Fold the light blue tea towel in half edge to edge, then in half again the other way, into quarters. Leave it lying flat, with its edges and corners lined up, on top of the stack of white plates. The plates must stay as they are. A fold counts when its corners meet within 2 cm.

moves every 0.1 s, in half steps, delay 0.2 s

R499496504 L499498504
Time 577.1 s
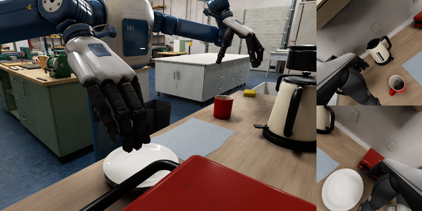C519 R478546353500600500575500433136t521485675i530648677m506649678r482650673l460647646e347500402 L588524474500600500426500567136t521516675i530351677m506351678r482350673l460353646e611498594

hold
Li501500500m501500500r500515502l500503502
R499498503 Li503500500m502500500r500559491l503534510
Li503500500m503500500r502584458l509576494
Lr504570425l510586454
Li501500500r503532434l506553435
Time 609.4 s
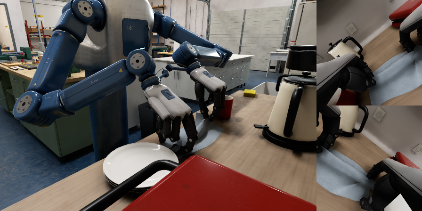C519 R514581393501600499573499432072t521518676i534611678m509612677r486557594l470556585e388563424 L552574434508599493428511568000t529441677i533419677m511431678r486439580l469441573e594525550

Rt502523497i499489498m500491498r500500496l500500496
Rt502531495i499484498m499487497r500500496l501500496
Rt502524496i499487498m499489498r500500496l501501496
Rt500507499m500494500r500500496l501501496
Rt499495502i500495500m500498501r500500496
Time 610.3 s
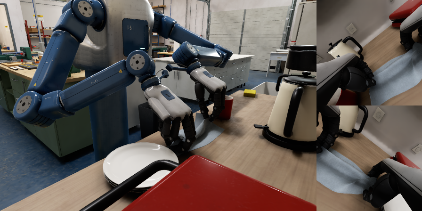C519 R515581393502600499573498432035t522541675i533597677m508598677r486557584l470558576e388564424 L552573434508599493428511568000t529441677i533419677m511431678r486439580l469441573e594525550

Rt500495501r500502501l500500501
Rt500495501i501498500m500500501r500501503l501499503
Rr500500504l501499504
Rr500499504l501499504
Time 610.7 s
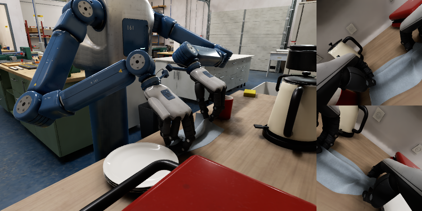C519 R515581393502600499573498432036t522539675i533596678m508597677r486559584l469558576e388563424 L552574434508599493428511568000t529441677i533419677m511431678r486439580l469441573e594525550

Rt499495502r500499504
Rl500499503
Rr500500502
Rt499495501r500500502
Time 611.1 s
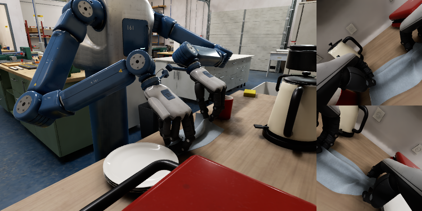C519 R515581393502600499573498432036t522539675i534595678m508597677r486558589l470556580e388563424 L552574434508599493428511568000t529441677i533419677m511431678r486439580l469441573e594525550

Rl501500501
hold
Rr500500501
Rl500500501
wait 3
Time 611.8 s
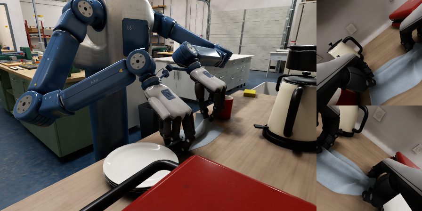C519 R515581393501600499573499432036t522539676i534595678m508597677r486558592l470556583e388563424 L552574434508599493428511568000t529441677i533419677m511431678r486439580l469441573e594525550

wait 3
L501484504
L501472504
L501464504
L501470504
L501480504
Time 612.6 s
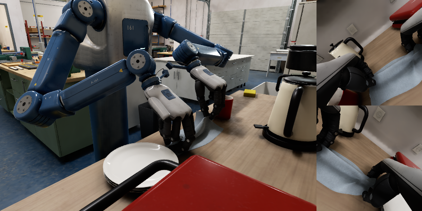C519 R515581393501600499573499432036t522539676i534595678m508597677r486558592l470556583e388563424 L552570434508599492428511568000t529441677i533419677m511431678r486439580l469441573e594523550

L501492502
hold
hold
hold
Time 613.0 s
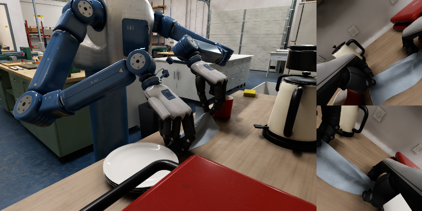C519 R515581393501600499573499432036t522539676i534595678m508597677r486558592l470556583e388563424 L553567434508599492428511568000t529441677i533419677m511431678r486439580l469441573e595522550

hold
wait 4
R495496504
R494482502500500500500r500500501
R493470498497500497500t500497500i500503500m501502500l500500501
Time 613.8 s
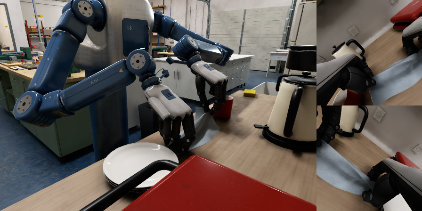C519 R514580393501600500573499432040t521535676i534595678m508597678r486558592l470556583e388563424 L553567434508599493428511568000t529441677i533419677m511431678r486439580l469441573e595522550

R492464494t500498500i500505500m501503500r500499502
R486466490494500496500
R485470486494500494500l501500501
R489482491
